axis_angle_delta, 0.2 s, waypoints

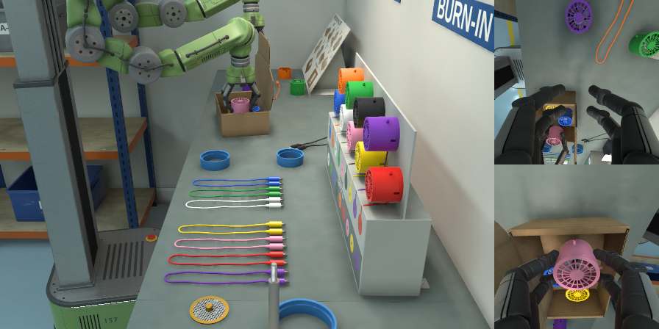R 502 -75 88, 0 17 -98, -100 2 0, 49, tips 18 -33 146, 18 32 146, -18 30 146, -18 -31 146. L 597 220 193, 0 -17 -98, 100 -2 0, 34, tips 18 25 146, 18 -25 147, -18 -25 146, -18 25 146. Base. Camera 289 -1610 608, 13 89 -43, 99 -16 -2

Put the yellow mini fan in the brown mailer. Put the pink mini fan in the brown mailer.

right position: 0.0 0.0 -3.4; rotation: 0.22 -0.96 -0.18 0.3; gripper: 3.4; thumb: 0.0 1.1 -0.2; index: 0.1 -1.7 -0.4; middle: 0.1 -1.3 -0.3; ring: 0.1 1.4 -0.3
left position: 0.0 0.0 0.0; gripper: 3.5; thumb: 0.0 0.0 0.0; index: 0.0 0.0 0.0; middle: 0.0 0.0 0.0; ring: 0.0 0.0 0.0
base: 0.0 0.0 0.0
